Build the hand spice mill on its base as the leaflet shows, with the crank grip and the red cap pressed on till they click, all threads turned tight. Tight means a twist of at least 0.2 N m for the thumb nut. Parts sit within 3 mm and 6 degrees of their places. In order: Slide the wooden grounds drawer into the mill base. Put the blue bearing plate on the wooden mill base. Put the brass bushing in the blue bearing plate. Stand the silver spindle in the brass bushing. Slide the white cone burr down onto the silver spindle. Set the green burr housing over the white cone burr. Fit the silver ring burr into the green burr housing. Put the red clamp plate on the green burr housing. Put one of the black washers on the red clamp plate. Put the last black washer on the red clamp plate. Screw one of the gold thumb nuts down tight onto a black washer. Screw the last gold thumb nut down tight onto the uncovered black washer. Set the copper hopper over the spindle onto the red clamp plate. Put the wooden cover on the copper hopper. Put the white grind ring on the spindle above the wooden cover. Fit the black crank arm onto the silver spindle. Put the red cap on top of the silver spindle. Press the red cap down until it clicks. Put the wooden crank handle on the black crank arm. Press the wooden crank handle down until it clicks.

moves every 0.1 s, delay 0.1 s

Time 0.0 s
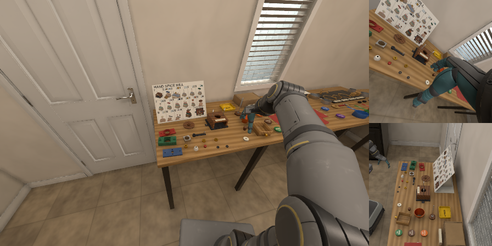C540 R567585354500600500507500600081t513490603i518589604m503590605e542550255

hold
B502498502
B509491507
R501500501 B518482515
B528473523
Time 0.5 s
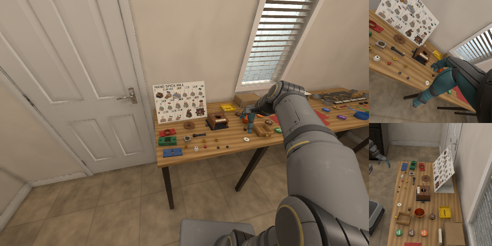C540 R567585355500600500506500600081t513490603i518589604m503590605e542550256

B535467530
B542461535
B547456539
B551453541
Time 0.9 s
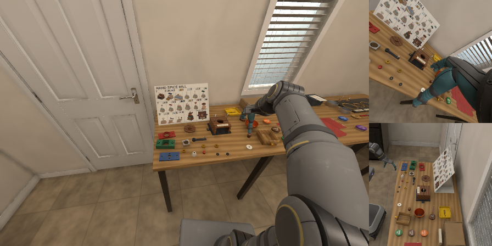C539 R567585352500600500506500600081t513490603i518589604m503590605e540551251

B552452542
B550453542
B547456539
B542460535
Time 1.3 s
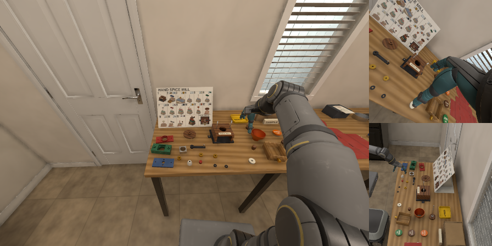C539 R571589353500600500506500600081t513490603i518589604m503590605e545554252

B536466530
B528473524
B520482517
B510490509
